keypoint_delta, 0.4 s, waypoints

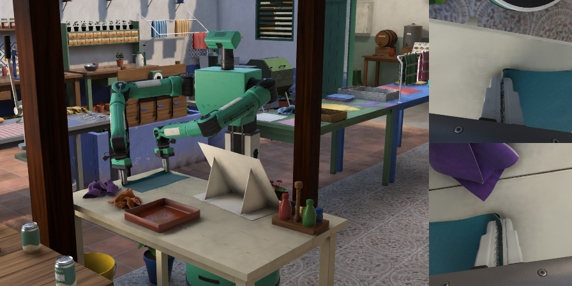R -469 862 2712, 10 99 -8, -73 13 67, 6. L -270 863 2932, 11 99 -10, 73 -15 -67, 2. Base. Camera 887, 0 24 97, 100 1 0

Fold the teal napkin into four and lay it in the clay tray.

R494495505518497484482503516 L495495505520496481479504518 B500500500
